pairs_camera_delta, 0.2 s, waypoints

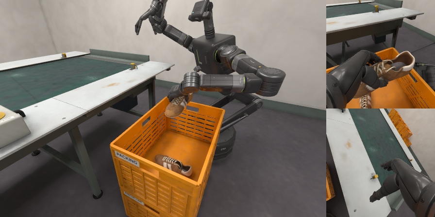R -107 -491 965, 0 86 50, -98 10 -17, 96, tips 15 -12 123, 21 106 124, 4 106 125, -13 107 122, -28 104 102. L 102 -59 854, 30 49 82, 83 29 -48, 63, tips 14 -11 124, 21 -88 127, 5 -90 125, -13 -93 122, -28 -91 108. Camera 1113, 0 -86 -51

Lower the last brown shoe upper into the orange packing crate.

R: position x=+0 y=+0 z=+1 rotation rx=+0.2 ry=-0.1 rz=-0.2 | L: position x=+10 y=+35 z=+20 rotation rx=-0.6 ry=+8.5 rz=+5.2 grip=-15 thumb thumb_x=-1 thumb_y=-23 thumb_z=-3 index index_x=+0 index_y=+2 index_z=+1 middle middle_x=+1 middle_y=+14 middle_z=-2 ring ring_x=+1 ring_y=+6 ring_z=+0 little little_x=+0 little_y=+1 little_z=+0
